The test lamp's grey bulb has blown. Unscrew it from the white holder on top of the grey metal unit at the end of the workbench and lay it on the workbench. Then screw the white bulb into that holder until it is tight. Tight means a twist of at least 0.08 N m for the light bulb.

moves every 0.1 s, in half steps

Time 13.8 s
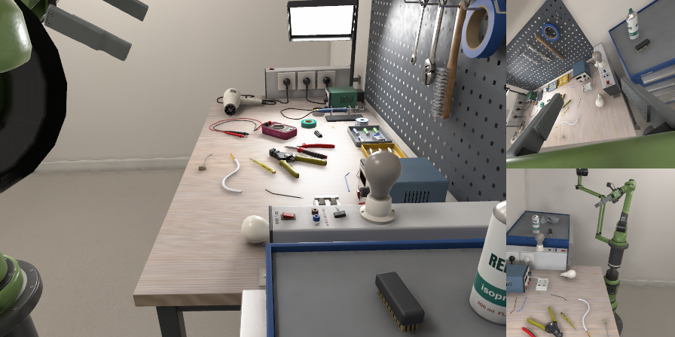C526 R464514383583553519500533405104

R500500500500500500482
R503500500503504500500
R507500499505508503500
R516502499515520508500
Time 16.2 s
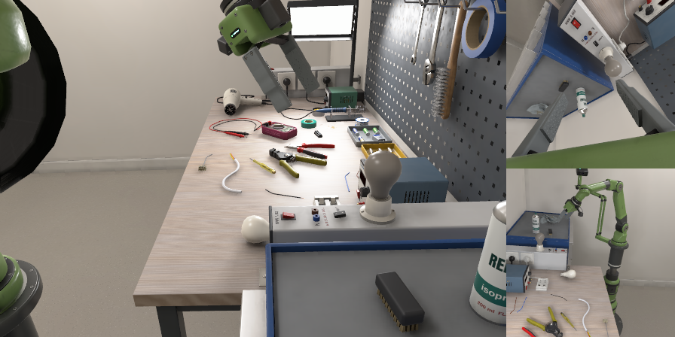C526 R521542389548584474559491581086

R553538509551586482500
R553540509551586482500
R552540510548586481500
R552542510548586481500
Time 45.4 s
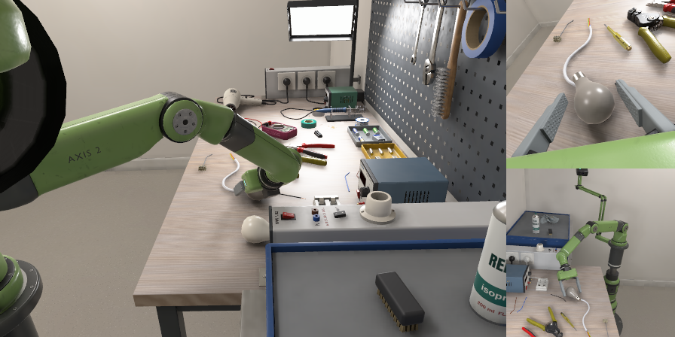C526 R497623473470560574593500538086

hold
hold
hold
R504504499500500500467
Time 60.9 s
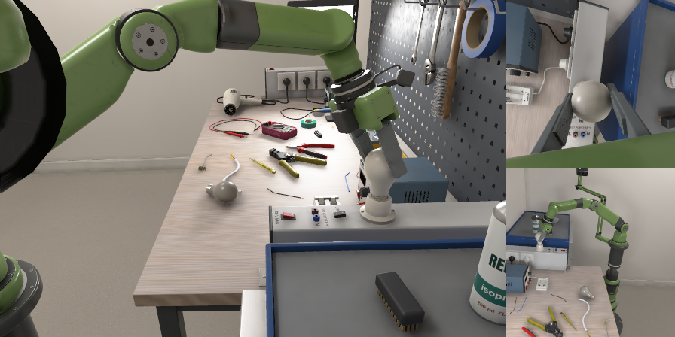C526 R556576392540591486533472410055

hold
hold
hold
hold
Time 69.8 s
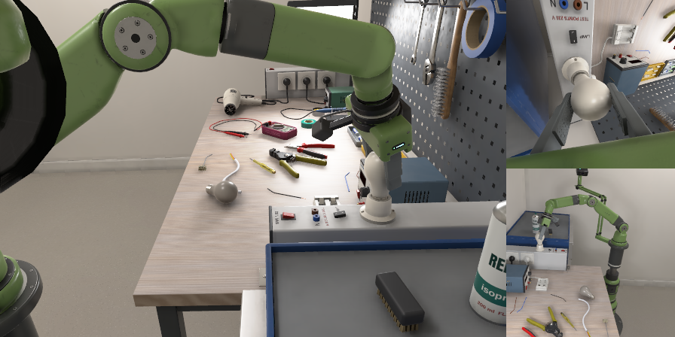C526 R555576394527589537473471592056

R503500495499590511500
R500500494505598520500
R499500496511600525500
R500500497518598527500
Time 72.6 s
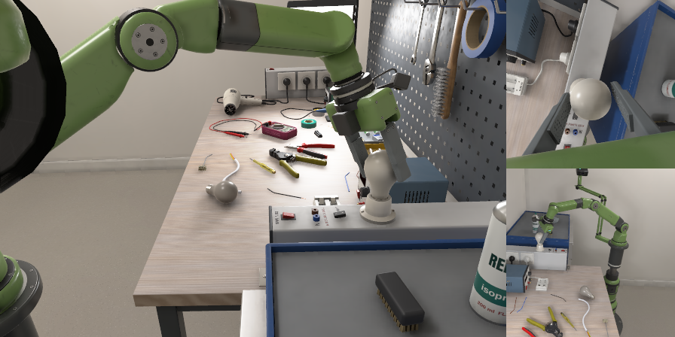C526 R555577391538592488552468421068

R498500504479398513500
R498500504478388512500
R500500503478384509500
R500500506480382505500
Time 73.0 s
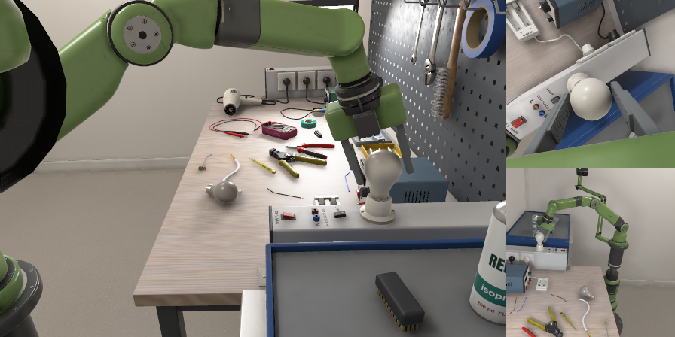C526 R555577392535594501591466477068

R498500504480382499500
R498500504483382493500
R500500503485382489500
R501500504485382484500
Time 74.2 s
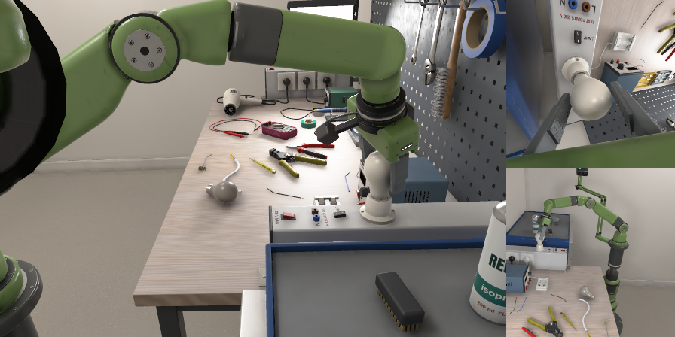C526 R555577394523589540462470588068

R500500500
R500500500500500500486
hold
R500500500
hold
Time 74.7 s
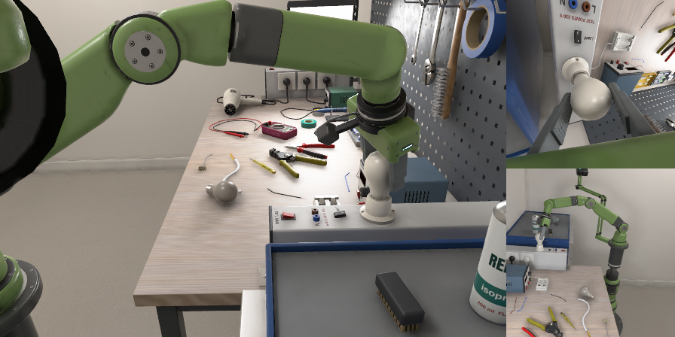C526 R555577394523589540462470588057

R500500500500502500500
R501500499500524500500
R503500497500550500497
R503500495498576504500
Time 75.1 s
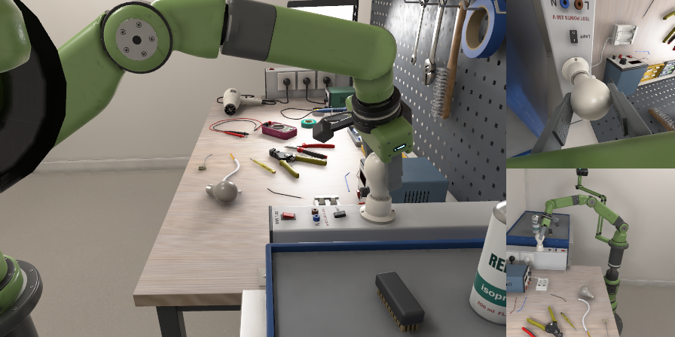C526 R555577394527589537472470591056

R502500493499590511500
R500500494503596519500
R499502496510598526500
R497502497517602528500
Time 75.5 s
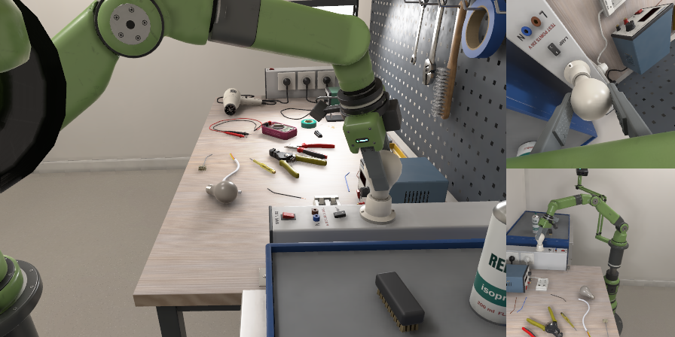C526 R555577393535593514543471585056

R499502499521600524500
R499502499527600519500
R501502499529600514500
R501500499529600509500
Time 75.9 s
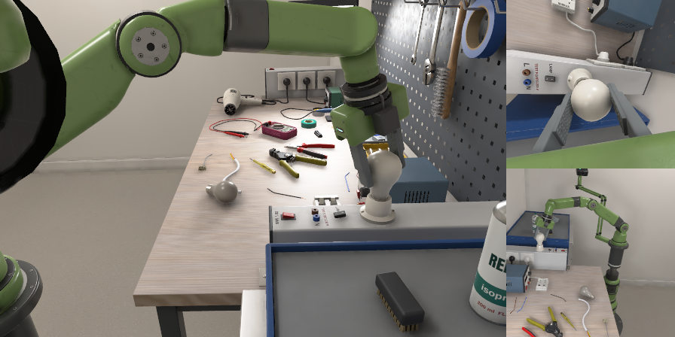C526 R555577393529596508591470530056

R503500497528600502500
R503500497529602496500
R503500495526600493500
R503500495523600487500
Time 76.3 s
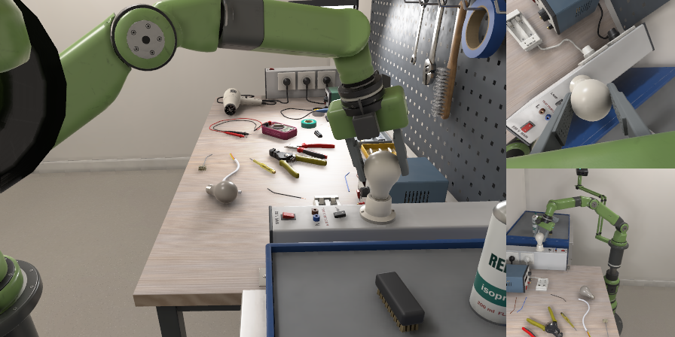C526 R555577392534594504586471458056

R503500495521602481500
R503500495515596484497
R500500494508584491495
R502500496502556496500
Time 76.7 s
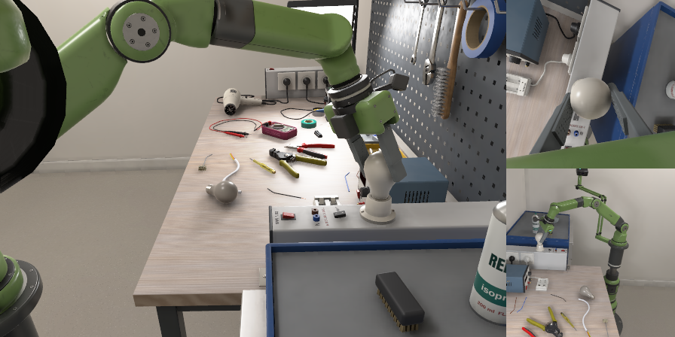C526 R555577391540591488540471413057

R501500499500528497500
hold
hold
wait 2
R501500499499502499540
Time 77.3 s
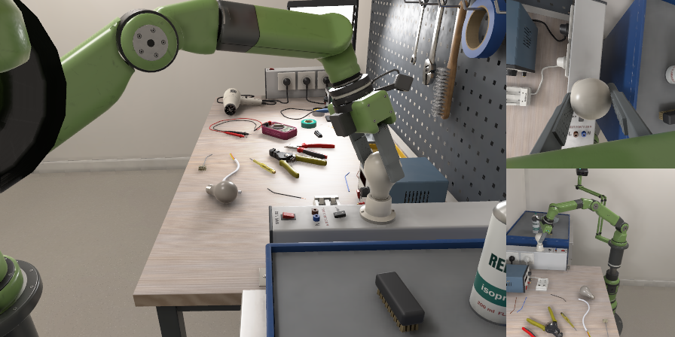C526 R555577391538591484530471409056

R501500499499502499540
R501500499499502499540
R501500499499502499540
R500500500500502500535
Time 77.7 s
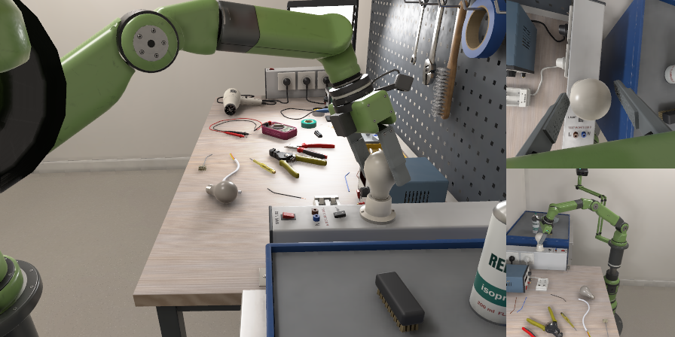C526 R555577391539591483529471409086

hold
R500500500500500500500
hold
R499498501
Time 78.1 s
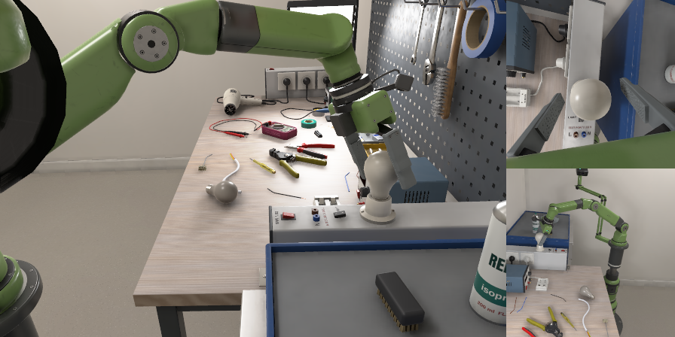C526 R555577391539591483529471409100

R497494503
R494488503
R489478502497496500500
R483466502493492498500
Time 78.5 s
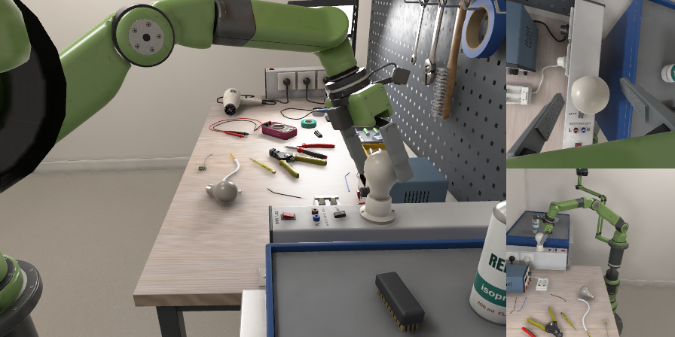C526 R554574391539590483531469410100

R477456499486484494500
R473452494479476489500
R471450488474466486500
R468450483470458484500
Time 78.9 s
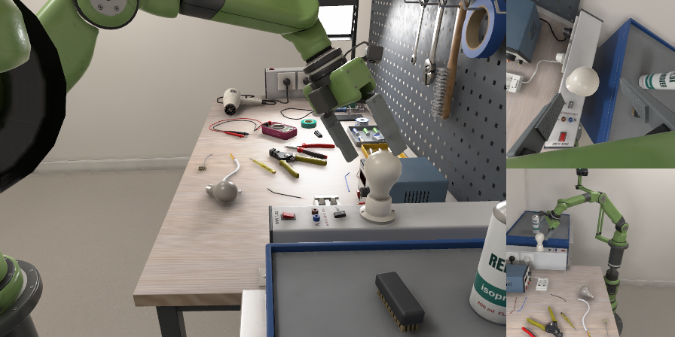C526 R548564390550583478544453423100

R466450483468450483500
R464450481468448483500
R459452481468446483500
R456460483471446483500
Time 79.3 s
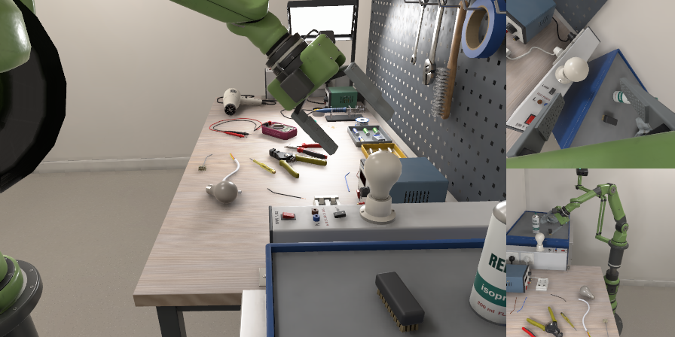C526 R540553386569571483559432457100

R454470488477450486500
R459480491484460491500
R472490496490476495500
R483498496494488500500
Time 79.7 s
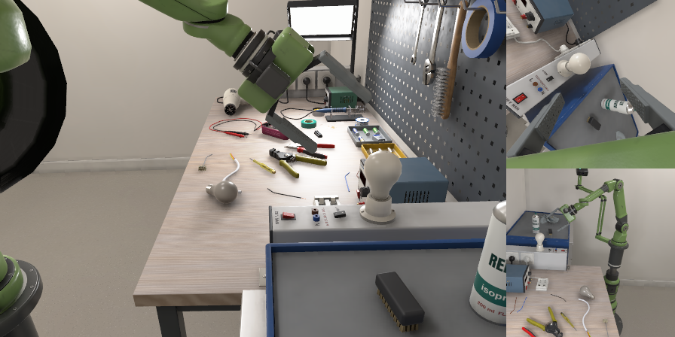C526 R533550384576565494563425480100

R493500498497494500500
hold
hold
hold
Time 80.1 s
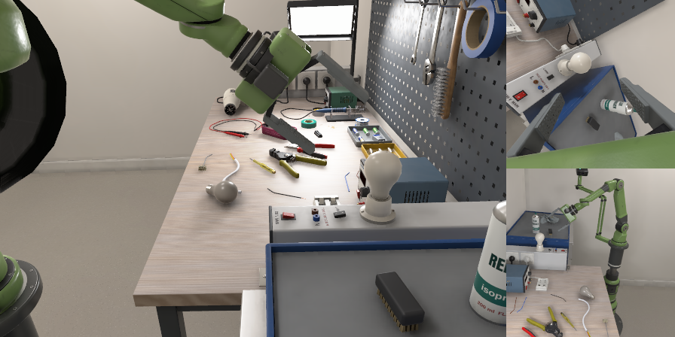C526 R533550384576565495563424482100

hold
hold
hold
hold
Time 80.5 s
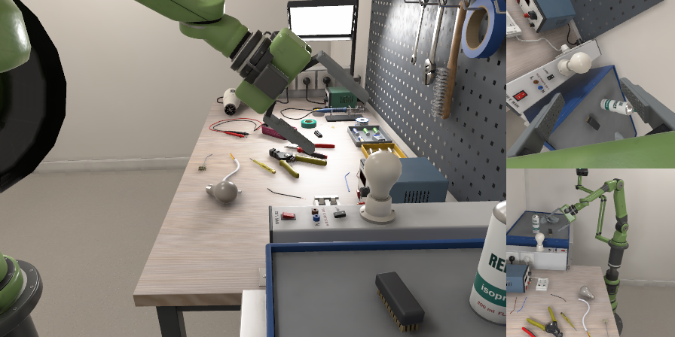C526 R533550384576565495563425482100

hold
hold
hold
hold
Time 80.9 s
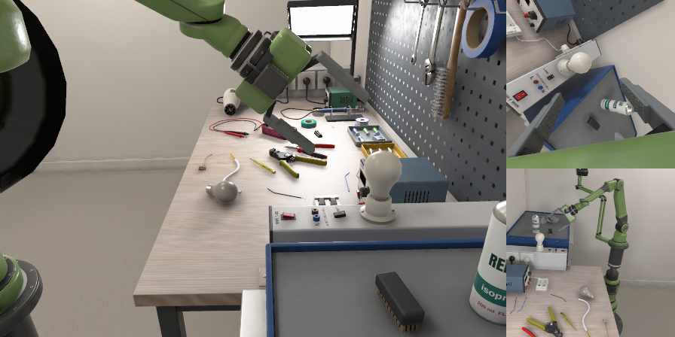C526 R533550384576565495563425482100

done
